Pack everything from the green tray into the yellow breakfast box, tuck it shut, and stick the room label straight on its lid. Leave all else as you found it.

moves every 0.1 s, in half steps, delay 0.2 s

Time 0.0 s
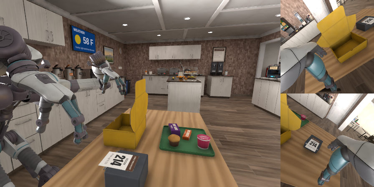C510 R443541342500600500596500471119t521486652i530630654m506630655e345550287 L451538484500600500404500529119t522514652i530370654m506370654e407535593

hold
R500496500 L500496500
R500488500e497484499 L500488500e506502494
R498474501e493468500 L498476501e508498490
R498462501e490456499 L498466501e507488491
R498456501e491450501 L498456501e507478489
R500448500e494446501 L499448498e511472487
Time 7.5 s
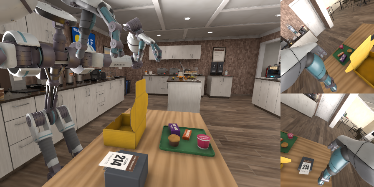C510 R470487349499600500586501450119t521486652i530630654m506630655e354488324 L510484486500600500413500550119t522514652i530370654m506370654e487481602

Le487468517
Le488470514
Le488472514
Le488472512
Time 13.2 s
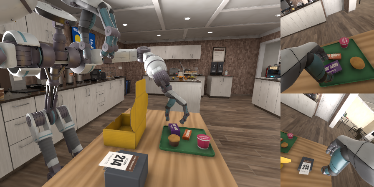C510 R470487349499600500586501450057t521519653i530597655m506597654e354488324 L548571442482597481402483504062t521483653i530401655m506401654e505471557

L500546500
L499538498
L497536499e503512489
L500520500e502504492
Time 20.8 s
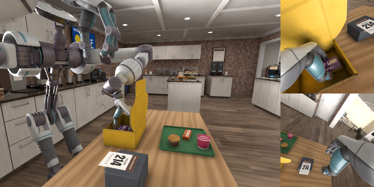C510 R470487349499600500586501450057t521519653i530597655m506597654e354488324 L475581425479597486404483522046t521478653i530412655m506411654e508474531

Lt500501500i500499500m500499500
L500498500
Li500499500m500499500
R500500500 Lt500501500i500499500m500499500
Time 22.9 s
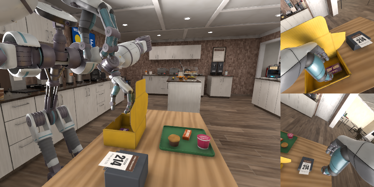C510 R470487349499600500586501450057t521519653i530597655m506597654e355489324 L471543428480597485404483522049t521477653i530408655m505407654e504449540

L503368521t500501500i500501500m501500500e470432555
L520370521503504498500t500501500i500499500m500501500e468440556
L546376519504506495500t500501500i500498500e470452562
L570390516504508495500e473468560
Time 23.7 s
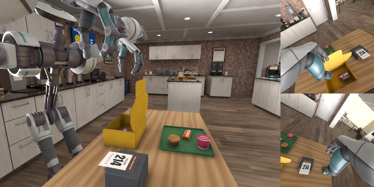C510 R470487349500600500586500450057t521519653i530597655m506597654e355488324 L489498435484598489405488529046t521475653i530409654m506409654e494431562

L633524497502508492500e512536509
L630538495501508490500e514536501
L623558496502508492500e516538492
L618570495502508492500e517538490
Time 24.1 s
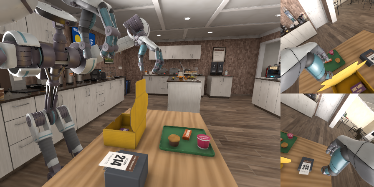C510 R470487349499600500586500450057t521519653i530597655m506597654e355488324 L515501435487599492406491534046t521475653i530409654m506409654e496438564

L611582494501508490500
L604588494501506490500
L596600494502506492500
L588606491502508492500e520550474
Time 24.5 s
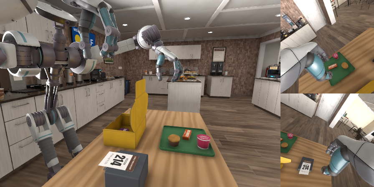C510 R470487349499600500586500450057t521519653i530597655m506597654e355488324 L538516434492600495408494539046t521475653i530409654m506409654e500446561

L578614490502508492500e519552470
L568618492502506492500e518554468
L557626494500504493500e516556469
L548630495499504494500e515558470
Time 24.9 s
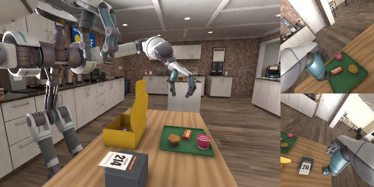C510 R470487349499600500586501450057t521519653i530597655m506597654e355489324 L555537433496600498410497543046t521475653i530409654m505409654e504457555

L536634495500504496500e513562471
L526630496e513570471
L513606495e509556476
L504578495e504540484
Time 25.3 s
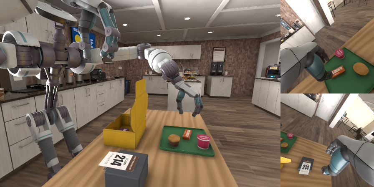C510 R470487349499600500586501450057t521519653i530597655m506597654e355489324 L563563432498600498411499546046t521475653i530409654m505409654e507469548

L499542498
L497516499499500498500
hold
hold
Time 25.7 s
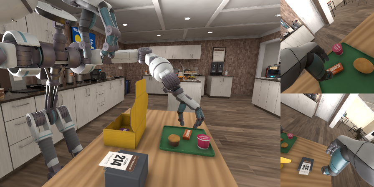C510 R470487349499600500586501450057t521519653i530597655m506597654e355488324 L564573432498600498411500545046t521475653i530409654m505409654e507474546

L500502500
hold
hold
L500500500
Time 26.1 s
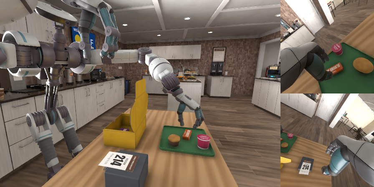C510 R470487349499600500586501450057t521519653i530597655m506597654e355488324 L564573432499600498411500546046t521475653i530409654m505409654e507474546

L500502500
L500502500
hold
hold
L498522501
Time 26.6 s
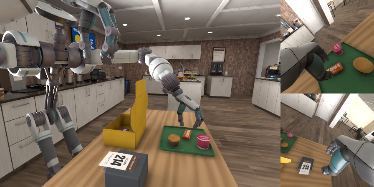C510 R470487349499600500586501450057t521519653i530597655m506597654e355488324 L564573432499600498411500546046t521475653i530409654m505409654e507474546

L498544504
L498556504e502526492
L500544500e502520492
L499538498e500516493
L500534500
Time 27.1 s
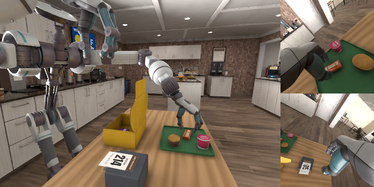C510 R470487349499600500586501450057t521519653i530597655m506597654e355489324 L564581432499600498411500546046t521475653i530409654m505409654e508479545

L500520500
hold
hold
Lt500499500i500501500m500502500
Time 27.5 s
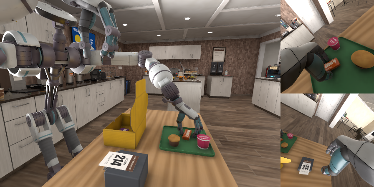C510 R470487349499600500586500450057t521519653i530597655m506597654e355488324 L564586432499600498411500546046t521475653i530409654m505408654e508481544

Lt500496500i500505500m500505500
hold
Li500505500m500505500
Lt500496500i500505500m500505500
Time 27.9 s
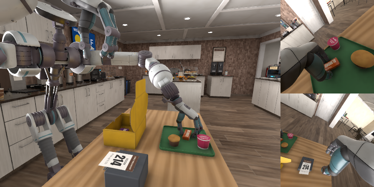C510 R470487349499600500586501450057t521519653i530597655m506597654e355489324 L563586432499600498411500546041t521474653i530412655m505412654e508481544

Li500505500m500505500
Lt500495500i500505500m500505500
Li500505500m500505500
Lt501494500i500505500m500505500
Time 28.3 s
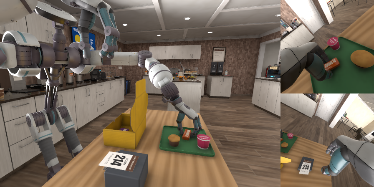C510 R470487349499600500586500450057t521519653i530597655m506597654e355489324 L563586432498600498411500546034t521473653i530418655m506418654e508481544

Lt501499500i500502500m501500500
Lt501495499i500502499m500500499
Lt501491498i500504498m500501499
Lt501488498i500505498m500503499
hold
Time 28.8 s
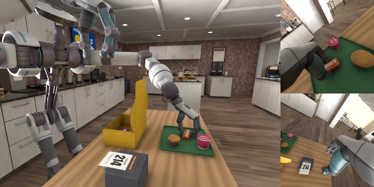C510 R470487349499600500586500450057t521519653i530597655m506597654e355489324 L563586432498600498411500546031t521472653i530420655m506420654e508481544

hold
L503484501
L501456502i500505499
L500422500m500503499e496456521
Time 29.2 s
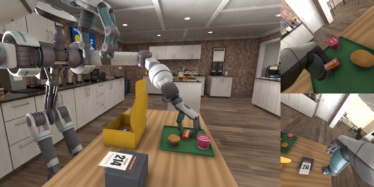C510 R470487349499600500586501450057t521519653i530597655m506597654e355489324 L563585432498600498411499546030t521470653i530420654m506420654e508481544

L494400501e494440525
L485380502e493436527
L476370503e491436531
L469368502e487434533
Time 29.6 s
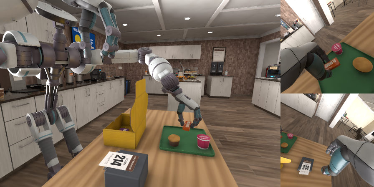C510 R470487349499600500586501450057t521519653i530597655m506597654e355488324 L562567432499600497411500546029t521470653i530420654m506420654e507471549

L462368502e485432533
L449374505e483436534
L439378504e482440529
L430380504e481442530
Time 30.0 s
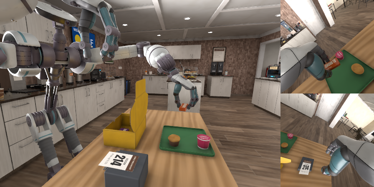C510 R470487349499600500586501450057t521519653i530597655m506597654e355489324 L555541433499600497411501546029t521470653i530420654m506420654e504458556

L421386505501498502500e480444526
L410394505e478446522
Re500498500 L403402505501496502500e478444518
L392420506e480452514
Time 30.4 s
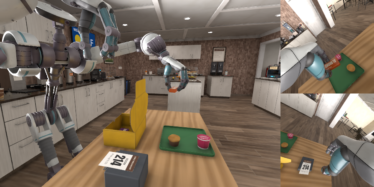C510 R470486349500600500586500450057t521519653i530597655m506597654e354488324 L540517434500600496411501545029t521470653i530420654m506420654e500446561

L388416504501496502500e478446511
L378438506501496502500e481454504
L372456504501496502500e484458496
L366474501501496502500e487460482
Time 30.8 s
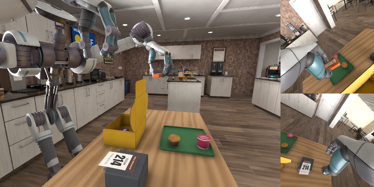C510 R470487349499600500586501450057t521519653i530597655m506597654e355488324 L517502435500600497409501542029t521470653i530420654m506420654e496437564

L365496500504494502500e492462467
L369528495e500472453
L377554490501496502500e506484436
L396584486501496502500e517502427
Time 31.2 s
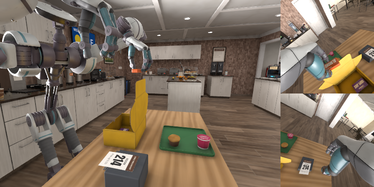C510 R470487349499600500586501450057t521519653i530597655m506597654e355488324 L491500436500600497408501539029t521470653i530420654m506420654e494430559

L417606482501496502500e523518414
L445624479e527540409
L465628477501498502500e529550415
L486634476e528566422
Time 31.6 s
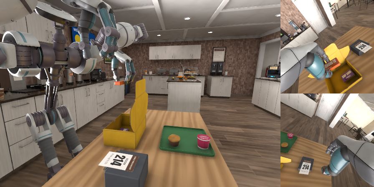C510 R470487349499600500586500450057t521519653i530597655m506597654e355488324 L473520432500600497407501537029t521470653i530420654m506420654e498433543

L497634476e528576430
Re500502500 L509632476e526584442
L517622478498498501500e520580455
L516602484e514568466
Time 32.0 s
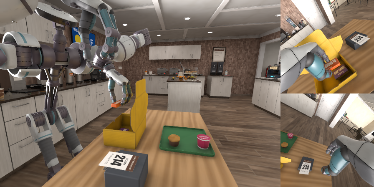C510 R470487349499600500586501450057t521519653i530597655m506597654e355489324 L472547427499600498407500536029t521470653i530420654m506420654e503447528

L511576491e509550476
L505542497e505530490
hold
hold
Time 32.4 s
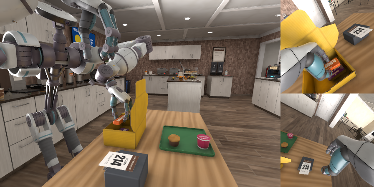C510 R470488349499600500586501450057t521519653i530597655m506597654e355489324 L474563425498600498407499535029t521470653i530420654m506420654e506458522

L499502503
hold
hold
hold
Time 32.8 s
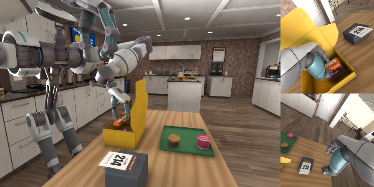C510 R470487349499600500586500450057t521519653i530597655m506597654e355488324 L474563425499600497406500535029t521470653i530420654m506420654e506458523

L501498497
hold
hold
hold
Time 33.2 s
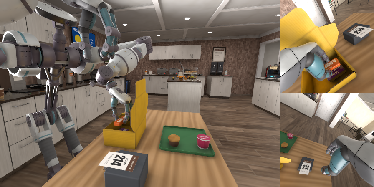C510 R470487349499600500586501450057t521519653i530597655m506597654e355488324 L474563425499600497406500535029t521470653i530420654m506420654e506458523

L501526502500504500500
L501550502500506500500
L501558502500506500500e506536494
L502546499e503526489
L502536499499502498500
